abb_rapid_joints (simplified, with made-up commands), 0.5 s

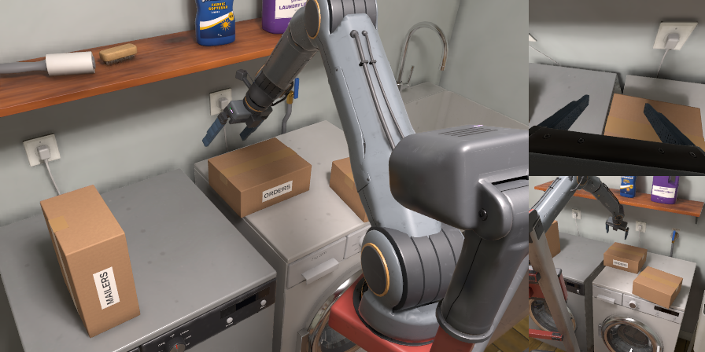R joints 32 46 88 51 28 -61, 715 -332 1044, 56 8 -82, -17 -96 -21, 128. Torso joints 787. Camera -147 538 1774, 52 -63 -58, -76 -65 3
MoveAbsJ [32.2,46.0,87.8,51.4,27.9,-61.0], v10, fine, tool0;
g_MoveTo 128.0;
Set_torso [787.1];

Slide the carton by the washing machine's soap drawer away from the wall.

MoveAbsJ [39.3,56.9,75.9,71.8,31.8,-84.8], v300, fine, tool0;
